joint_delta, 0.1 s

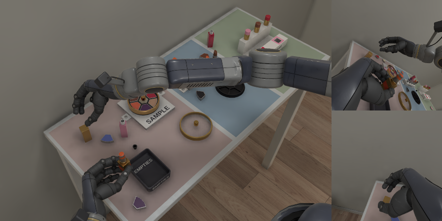R joints -5 69 -63 60 31 -56 85, 650 161 907, 13 58 -80, 98 -18 3, 30, tips 15 25 125, 24 70 125, 6 70 125, -10 40 66, -22 39 60. L joints 73 22 -51 90 96 -77 14, 474 194 899, -4 -99 -13, -100 3 6, 16, tips 17 -31 124, 20 -62 125, 4 -62 125, -12 -57 122, -28 -59 109. Torso joints 490. Base. Camera 139 414 1581, 42 -47 -78, -74 -67 -1

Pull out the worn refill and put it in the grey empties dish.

R499535489528543447427491t500504499i500499500m500498500r500501500l501500500 L500500500500500500500486t501475491i500517493m500509497r500501500l500501500 B500500500
